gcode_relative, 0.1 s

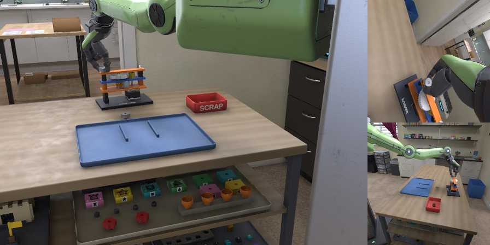R 713 -397 985, -13 -30 -95, 99 -6 -12, 10, tips 14 30 124, 15 66 125, 6 44 64, -10 42 57. Base. Camera -135 445 1245, 51 -78 -36, -84 -54 -1

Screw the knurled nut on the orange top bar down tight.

G91 G1 X-0.5 Y-0.2 Z0.8 A5.2 B-1.5 C-9.8 S0.0
M100 (thumb) 0.0 -3.2 1.1
M100 (index) -1.1 3.0 1.2
